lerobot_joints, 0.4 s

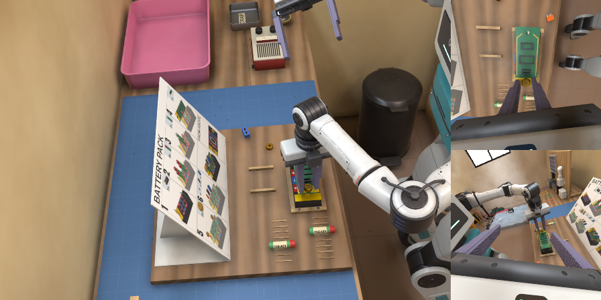R joints 64 45 -36 92 -54 86 -23, 455 -106 364, -12 90 -41, 90 -7 -42, 128. L joints 79 32 -79 93 -99 96 -19, 487 143 114, 0 0 -100, -98 -20 0, 28. Torso joints 350. Base. Camera 606 1026 1266, 6 -66 -75, -100 1 -9
{"right_j1.pos": 63.7, "right_j2.pos": 45.5, "right_j3.pos": -35.6, "right_j4.pos": 91.7, "right_j5.pos": -53.6, "right_j6.pos": 85.7, "right_j7.pos": -22.5, "right_grip.pos": 100, "left_j1.pos": 78.7, "left_j2.pos": 32.1, "left_j3.pos": -78.5, "left_j4.pos": 92.9, "left_j5.pos": -99.1, "left_j6.pos": 95.9, "left_j7.pos": -19.1, "left_grip.pos": 22, "t1.pos": 349.9, "forward.pos": 0.0, "left.pos": 0.0, "turn_left.pos": 0.0}

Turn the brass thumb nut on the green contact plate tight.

{"right_j1.pos": 63.7, "right_j2.pos": 45.5, "right_j3.pos": -35.6, "right_j4.pos": 91.7, "right_j5.pos": -53.6, "right_j6.pos": 85.6, "right_j7.pos": -22.6, "right_grip.pos": 100, "left_j1.pos": 77.0, "left_j2.pos": 32.0, "left_j3.pos": -76.1, "left_j4.pos": 93.0, "left_j5.pos": -100.5, "left_j6.pos": 97.2, "left_j7.pos": 35.0, "left_grip.pos": 22, "t1.pos": 350.1, "forward.pos": -0.2, "left.pos": 0.0, "turn_left.pos": 0.0}
